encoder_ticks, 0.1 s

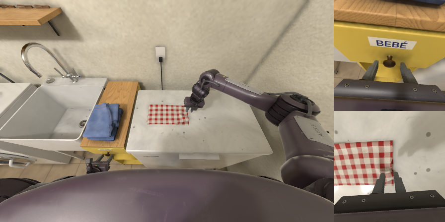R joints 69 35 -83 80 -73 -15 131, 541 -149 932, 10 10 -99, 1 -99 -10, 22. L joints -32 -6 45 87 -43 -6 -8, 288 403 751, 76 0 -64, 1 -100 0, 55. Torso joints 844. Base. Head 0 56. Camera 125 0 1543, 56 0 -83, 0 -100 0
2835,2444,1102,2959,1215,1874,3535,22,1683,1978,2554,3037,1557,1984,1956,55,844,0,0,2048,2048,2685

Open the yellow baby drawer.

2836,2444,1103,2959,1215,1874,3535,22,1705,1978,2558,3016,1559,1977,1940,55,844,0,0,2048,2048,2685
